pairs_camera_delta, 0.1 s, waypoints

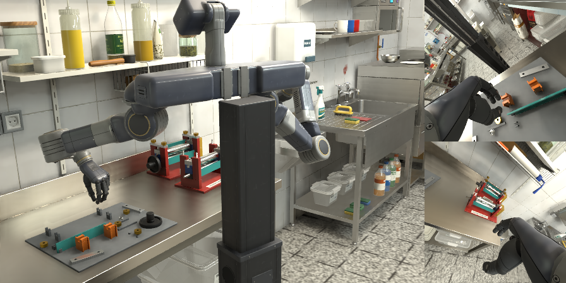R 256 -81 1839, 3 97 26, -57 -20 80, 70, tips 15 4 124, 24 89 126, 6 89 125, -10 41 65, -22 39 59. L -423 210 1643, 3 95 30, -83 -14 54, 12, tips 15 -34 123, 23 -61 125, 6 -61 125, -10 -40 66, -21 -39 59. Base. Camera 768, -3 -97 -26

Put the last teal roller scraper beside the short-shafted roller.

R: position x=+0 y=+0 z=+0 grip=+1 thumb thumb_x=+0 thumb_y=+0 thumb_z=+0 ring ring_x=+0 ring_y=+0 ring_z=-1 little little_x=+0 little_y=+0 little_z=+0 | L: position x=-33 y=+53 z=-26 rotation rx=-0.8 ry=+2.9 rz=+1.7 grip=+4 thumb thumb_x=+0 thumb_y=+3 thumb_z=+1 index index_x=+0 index_y=-1 index_z=+0 middle middle_x=+0 middle_y=-1 middle_z=+0 ring ring_x=+0 ring_y=+0 ring_z=+0 little little_x=+0 little_y=+0 little_z=+1 | base forward=+0 left=+0 turn_left=+0.0
